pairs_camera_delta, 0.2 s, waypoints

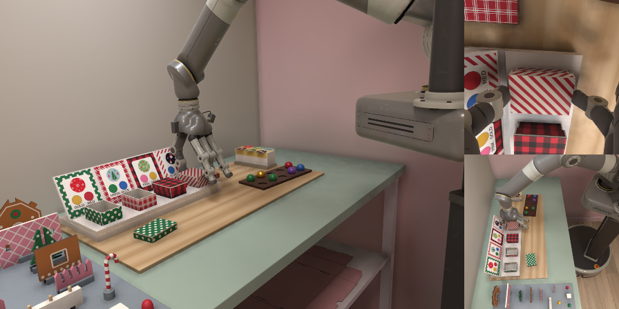R -109 44 1080, 6 96 26, 76 12 -64, 76, tips 0 -52 176, 30 104 173, 0 48 178, -30 100 174. Base. Camera 371, -5 -97 -24

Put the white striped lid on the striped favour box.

position x=+0 y=+5 z=+1 rotation rx=+0.1 ry=+0.0 rz=+0.1 grip=-15 thumb thumb_x=+0 thumb_y=+6 thumb_z=+0 index index_x=+0 index_y=+5 index_z=-4 middle middle_x=+0 middle_y=-9 middle_z=-1 ring ring_x=+0 ring_y=+0 ring_z=+0
